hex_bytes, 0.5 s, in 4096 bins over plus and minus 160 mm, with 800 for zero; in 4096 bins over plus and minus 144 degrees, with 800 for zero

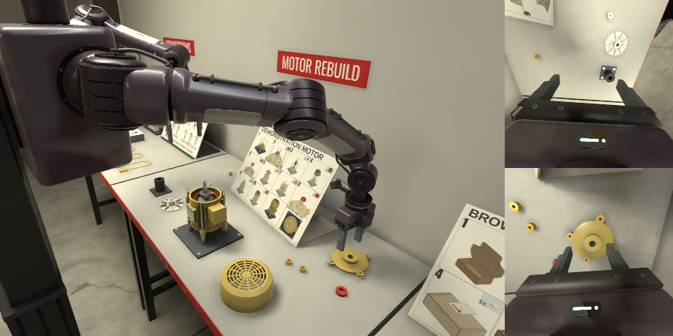R 289 561 691, -1 100 0, 83 1 56, 64. L -247 394 1090, 0 100 0, -78 0 -62, 110. Base. Camera 635, 1 43 90, 100 -2 0

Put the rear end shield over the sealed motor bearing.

7928609098008008006A27FB802800800800800000800800800
